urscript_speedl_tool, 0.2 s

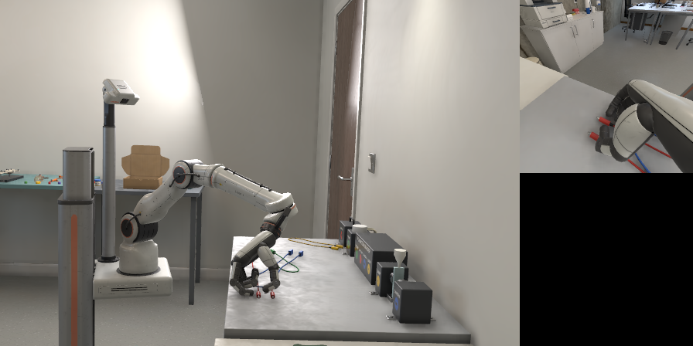R 15 504 1450, 25 84 -48, -96 17 -21, 11, tips 24 43 155, 25 90 156, 9 62 105, -14 57 94, -30 55 85. Base. Camera 507, 0 11 99, 100 -3 0

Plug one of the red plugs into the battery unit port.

speedl(in_tool([0.000, 0.000, 0.000, 0.00, -0.01, 0.05]), a=5)
rq_move(247)
set_thumb([-0.001, 0.021, -0.001])
set_index([0.000, -0.029, 0.000])
set_middle([0.000, 0.000, 0.000])
set_ring([0.000, 0.000, 0.000])
set_little([0.000, 0.000, 0.000])
set_base([0.000, 0.000, 0.00])
